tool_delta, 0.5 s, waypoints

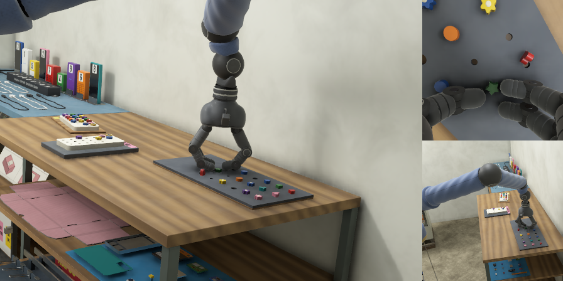R 54 414 1511, 0 100 1, -100 0 1, 16, tips 0 -20 159, 15 18 160, -15 18 160. Base. Camera 429, 2 22 97, 100 -9 0

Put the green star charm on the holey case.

R501499500500500507500t500500500i500500500m500500500 B500500500
